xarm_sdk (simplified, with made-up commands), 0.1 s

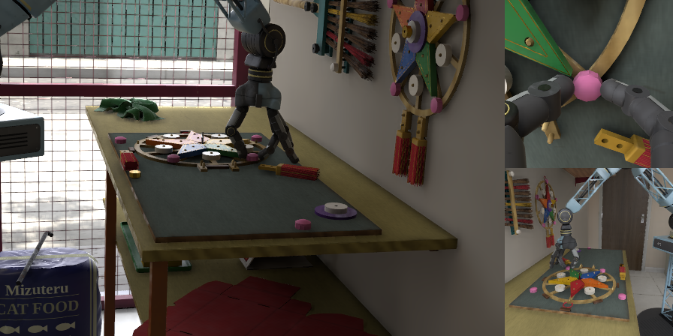R 753 -122 44, -2 2 -100, 74 -68 -3, 24, tips 0 -26 176, 30 95 176, 0 21 177, -30 101 174. Base. Camera -670 -1577 517, 68 69 -25, 72 -69 5
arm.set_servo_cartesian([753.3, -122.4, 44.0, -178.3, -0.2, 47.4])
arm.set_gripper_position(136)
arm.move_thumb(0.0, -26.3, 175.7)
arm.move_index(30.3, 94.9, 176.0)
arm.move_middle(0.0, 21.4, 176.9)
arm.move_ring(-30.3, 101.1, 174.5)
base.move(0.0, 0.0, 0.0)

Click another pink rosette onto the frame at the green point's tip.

arm.set_servo_cartesian([753.3, -122.5, 42.1, -178.4, -0.2, 47.4])
arm.set_gripper_position(51)
arm.move_thumb(0.0, -10.5, 170.2)
arm.move_middle(0.0, 0.8, 168.9)
arm.move_ring(-30.3, 108.1, 169.8)
base.move(0.2, 0.0, 0.0)
